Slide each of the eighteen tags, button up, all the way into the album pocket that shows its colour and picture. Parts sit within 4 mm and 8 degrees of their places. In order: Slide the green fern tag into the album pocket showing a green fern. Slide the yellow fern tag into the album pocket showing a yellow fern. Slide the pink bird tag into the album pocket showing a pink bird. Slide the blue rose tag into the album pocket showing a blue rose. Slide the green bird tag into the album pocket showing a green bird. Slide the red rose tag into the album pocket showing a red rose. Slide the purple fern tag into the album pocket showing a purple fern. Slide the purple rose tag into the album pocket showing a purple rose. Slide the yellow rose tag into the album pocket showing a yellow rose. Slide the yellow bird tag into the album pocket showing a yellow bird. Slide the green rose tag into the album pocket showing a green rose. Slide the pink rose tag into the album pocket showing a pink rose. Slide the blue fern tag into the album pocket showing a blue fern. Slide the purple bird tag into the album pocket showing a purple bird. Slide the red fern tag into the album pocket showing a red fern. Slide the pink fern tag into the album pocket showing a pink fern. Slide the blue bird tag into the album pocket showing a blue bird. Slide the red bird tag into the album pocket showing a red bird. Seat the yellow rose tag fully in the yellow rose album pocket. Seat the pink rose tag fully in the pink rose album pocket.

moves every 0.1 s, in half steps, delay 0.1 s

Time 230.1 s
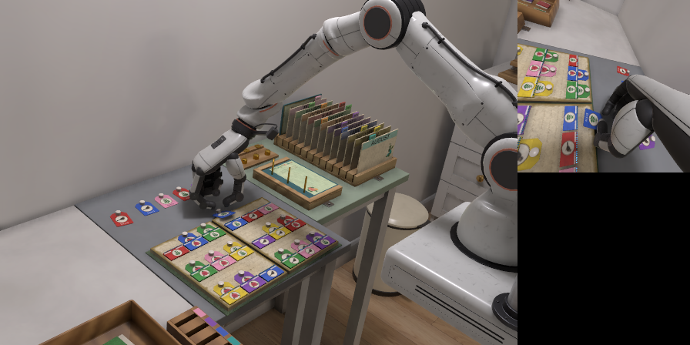C530 R495706565515598486405510471004t524548655i525586657m509562605r486557594l470555585e572573533

R503498499
hold
hold
R500504500499500502500
R498516499497500501500
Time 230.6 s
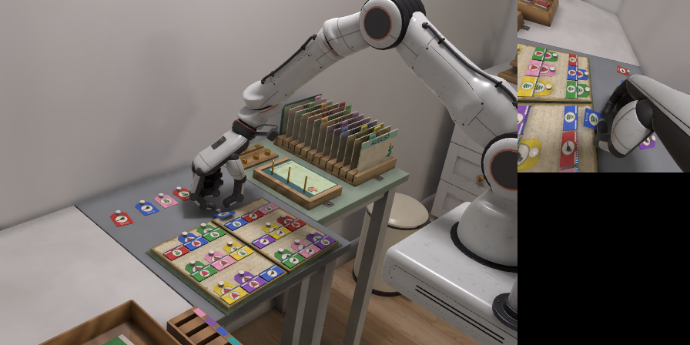C530 R495706565514598486405510472004t524548655i525586657m509562605r486557594l470555585e572573533

R499516497
R501508498
hold
hold
Rt500504500i500497500
R502500501t500505500i500496500
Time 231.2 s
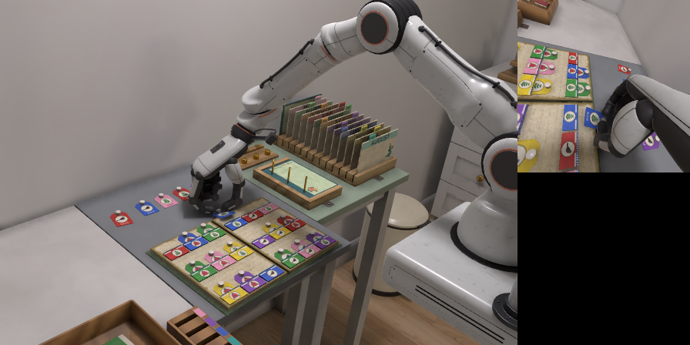C530 R495709564514598485405509472004t524548655i525586657m509562605r486557594l470555585e571575534

hold
Rt500503500i500496500
Rt500503500i500496500
Rt500503500i500496500
Rt501501498i501498498r500500499
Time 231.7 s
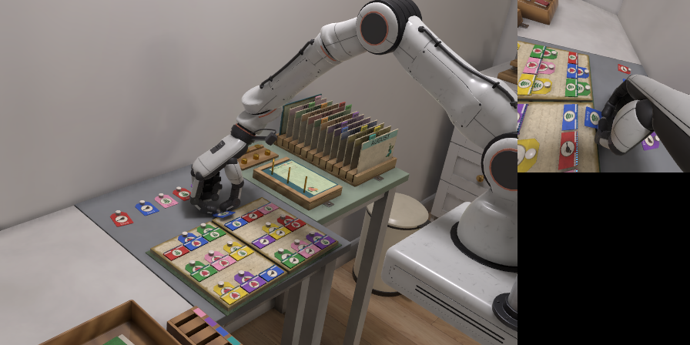C530 R495709565514598485405509472000t524553655i526582657m509562605r486557594l470555585e571576534

Rt501506496i501494496m500500496r500500496l500501497
Rt501510494i502490494m500499495l501500496
Rt501511494i502489494m500500495r500500496l501501496
R501496498t501510495i502491495m500500495r500500496l501501496
R501494498501500503500t501506497i501494497m500500495r500500496
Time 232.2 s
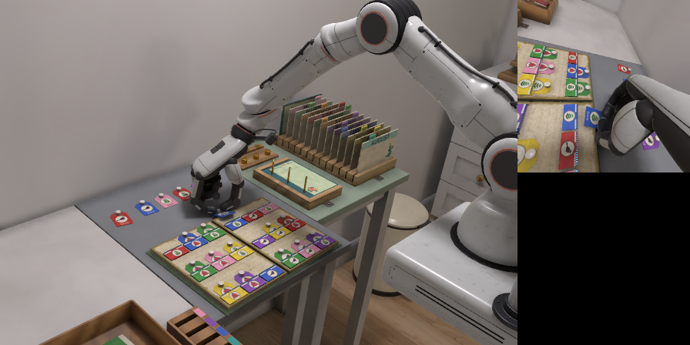C530 R495709565514598485405509472000t524553655i526581657m509561601r486557590l470556581e571576534

R503488499505498507500t501505498i501495498m500500496r500501496l500501497
R505482498509494512500m500500496r500501496l500501497
R504476497514492517500m500500496r500501496l500501497
R504470493518488521500t500505497m500500496r500501496l500501497
R503468490521488525500m500501497l500501497
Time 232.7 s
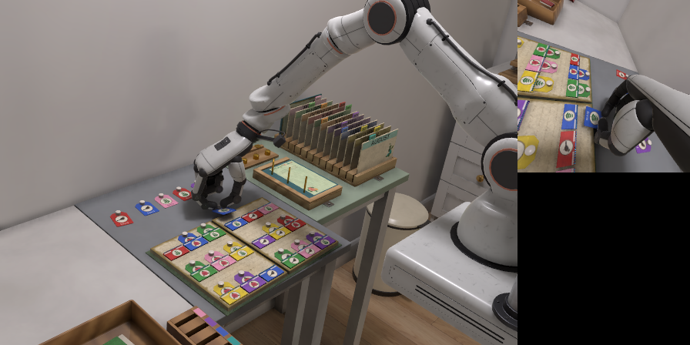C530 R495705565504600494405502467000t525553655i526581657m509562593r486558583l470558575e573570533

R503476486521488525500m500501497r499502498
R503490481521486525500t501506497i501494497m500502498r499502498
R503506486520486522500t501508497i501493497
R504516493517490518500t501509496i501492496r500502499
R503516499509494512500
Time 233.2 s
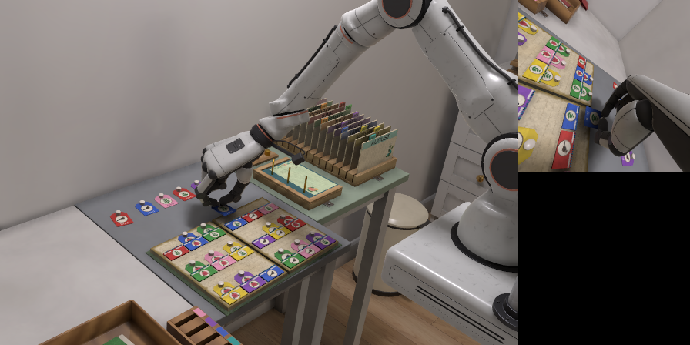C530 R494703562482598513411490456000t525553655i526581657m509564589r486560580l469559573e577561528

R503510499t501505497i501495497l500500499
R503504499501498503500t500505497
Ri501495498
hold
hold
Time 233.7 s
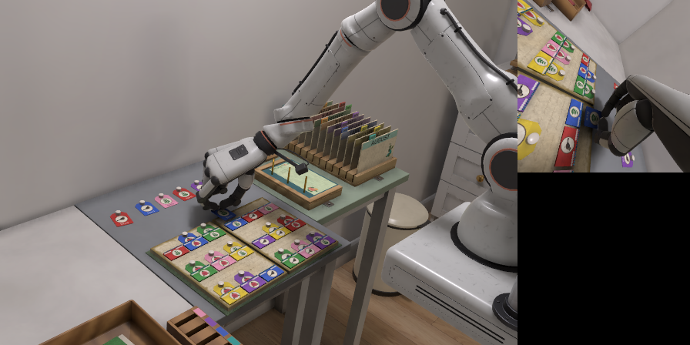C530 R494705562478596515412487453000t525553655i526581657m509564589r486561579l469559572e577562530

R501504498505502496500
R502508496508504493500
R504506493t501506497
R508502493
R513500489
